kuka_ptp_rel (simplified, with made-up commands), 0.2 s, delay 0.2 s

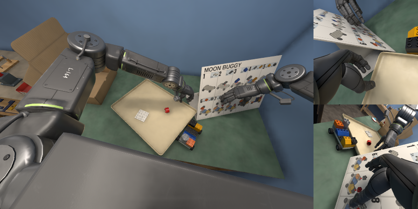R joints 94 65 -108 91 129 -67 -84, 473 -289 136, 0 0 -100, -11 99 0, 80, tips 13 -7 104, 18 85 106, 3 85 106, -11 86 102, -23 82 89. L joints 92 21 -113 101 70 -34 28, 466 -63 93, -2 0 -100, -43 90 1, 27, tips 13 -20 105, 20 -59 105, 5 -59 105, -8 -33 55, -18 -33 49. Torso joints 725. Camera 120 14 579, 50 12 -86, 23 -97 0

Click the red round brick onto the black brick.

R: PTP_REL {A1 0.11, A2 0.05, A3 0.00, A4 0.06, A5 0.00, A6 -0.07, A7 0.06}
R: GRIP(80.0)
L: PTP_REL {A1 -2.33, A2 -0.14, A3 1.41, A4 -0.27, A5 -5.14, A6 -5.20, A7 9.75}
L: GRIP(27.8)
L: SET_little({little_x 0.9, little_y 1.0, little_z 1.0})
